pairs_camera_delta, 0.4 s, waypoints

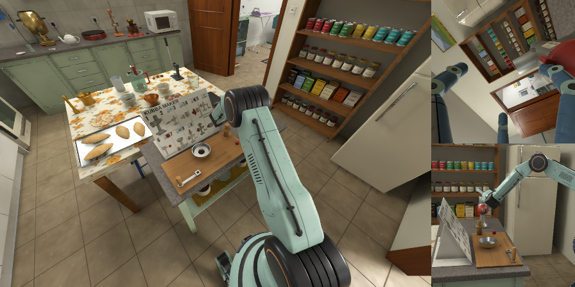R 208 -243 850, 78 -46 43, -55 -17 82, 121, tips 0 -68 147, 59 36 146, -59 34 147. Base. Camera 731, 0 -67 -75

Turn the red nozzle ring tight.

position x=+10 y=+47 z=+38 rotation rx=-1.5 ry=+0.6 rz=-1.5 grip=+1 thumb thumb_x=+0 thumb_y=-1 thumb_z=+0 index index_x=+1 index_y=-3 index_z=+0 middle middle_x=+1 middle_y=+1 middle_z=+0 | base forward=+0 left=+0 turn_left=+0.0
